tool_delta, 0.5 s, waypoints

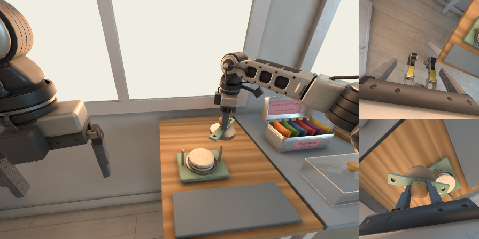R 162 305 482, 0 100 1, -23 1 -97, 39. L -184 210 168, 0 100 0, 95 0 30, 110. Base. Camera 1231, 0 52 86, 100 0 0

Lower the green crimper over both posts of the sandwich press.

R445580490500501559491 L500500499500500500500 B500500500
